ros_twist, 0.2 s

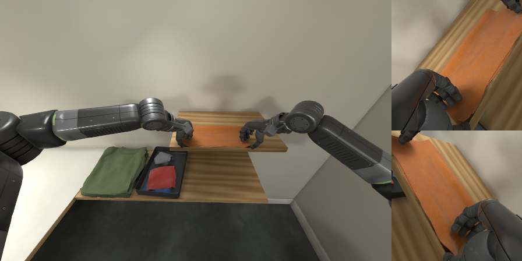R 496 -220 350, 11 6 -99, 86 50 12, 34, tips 15 22 124, 22 71 125, 4 71 125, -12 71 122, -28 74 110. L 503 44 351, 10 -6 -99, -86 50 -11, 33, tips 15 -23 125, 21 -71 125, 4 -71 126, -13 -71 122, -27 -73 109. Base. Head 0 35. Camera 81 -1 707, 81 0 -58, 0 -100 0

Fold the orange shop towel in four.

right_twist: {linear: {x: -0.008, y: 0.000, z: 0.005}, angular: {x: -0.03, y: 0.10, z: 0.00}}
right_gripper: {position: 0.034}
right_thumb: {thumb_x: 0.000, thumb_y: 0.000, thumb_z: 0.000}
right_index: {index_x: 0.000, index_y: 0.000, index_z: 0.000}
right_middle: {middle_x: 0.000, middle_y: 0.000, middle_z: 0.000}
right_ring: {ring_x: 0.000, ring_y: 0.000, ring_z: 0.000}
right_little: {little_x: 0.000, little_y: 0.000, little_z: 0.000}
left_twist: {linear: {x: -0.009, y: 0.006, z: 0.003}, angular: {x: 0.05, y: 0.07, z: 0.00}}
left_gripper: {position: 0.033}
left_thumb: {thumb_x: 0.000, thumb_y: 0.000, thumb_z: 0.000}
left_index: {index_x: 0.000, index_y: 0.000, index_z: 0.000}
left_middle: {middle_x: 0.000, middle_y: 0.000, middle_z: 0.000}
left_ring: {ring_x: 0.000, ring_y: 0.000, ring_z: 0.000}
left_little: {little_x: 0.000, little_y: 0.000, little_z: 0.000}
cmd_vel: {linear: {x: 0.000, y: 0.000}, angular: {z: 0.00}}
head: {pan: 0.00, tilt: 0.00}
